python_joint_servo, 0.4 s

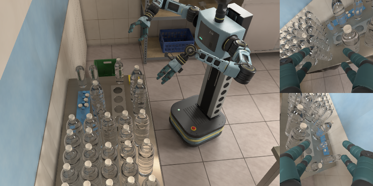R joints 92 68 -72 120 70 -52 78, 569 -177 444, 79 39 -47, 61 -48 63, 70, tips 19 -43 131, 19 43 131, -19 43 131, -19 -43 131. L joints 104 57 -88 110 64 -69 103, 601 211 398, 75 -6 -66, -49 -72 -49, 70, tips 19 43 131, 19 -43 131, -19 -43 131, -19 43 131. Torso joints 683. Base. Camera 1195 1085 1371, -32 -61 -72, -89 45 1
right.servo_j([1.613, 1.182, -1.260, 2.088, 1.223, -0.912, 1.368])
right.gripper.move(0.070)
right.move_thumb(0.019, -0.043, 0.131)
right.move_index(0.019, 0.043, 0.131)
right.move_middle(-0.019, 0.043, 0.131)
right.move_ring(-0.019, -0.043, 0.131)
left.servo_j([1.819, 0.996, -1.538, 1.929, 1.113, -1.204, 1.803])
left.gripper.move(0.070)
left.move_thumb(0.019, 0.043, 0.131)
left.move_index(0.019, -0.043, 0.131)
left.move_middle(-0.019, -0.043, 0.131)
left.move_ring(-0.019, 0.043, 0.131)
torso.move(0.683)
base.move(0.000, 0.000, 0.000)

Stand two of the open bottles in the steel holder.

right.servo_j([1.711, 0.918, -1.299, 1.956, 1.408, -1.518, 2.157])
right.move_thumb(0.019, -0.044, 0.131)
right.move_index(0.019, 0.043, 0.132)
right.move_middle(-0.019, 0.043, 0.132)
right.move_ring(-0.019, -0.043, 0.132)
left.servo_j([1.846, 0.871, -1.504, 1.702, 1.462, -1.510, 2.181])
left.move_thumb(0.019, 0.043, 0.130)
